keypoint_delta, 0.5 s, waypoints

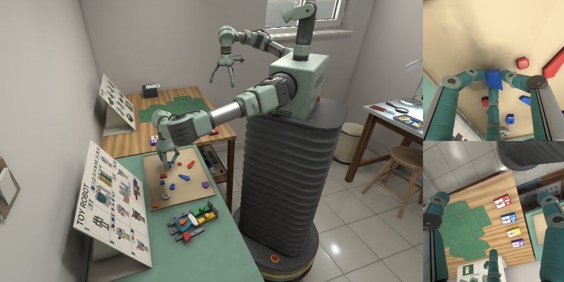R 73 438 1330, 0 100 0, -55 0 -83, 142, tips 0 -82 147, 71 41 147, -71 41 147. L -221 714 932, 0 100 0, 89 0 46, 26, tips 0 21 147, 19 -11 147, -18 -10 147. Base. Camera 748, -1 54 84, 100 1 0

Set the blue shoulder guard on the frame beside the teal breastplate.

R500500500500500500500500500 L502473488484499499517499501t500496499i494503498m505503498 B500500500
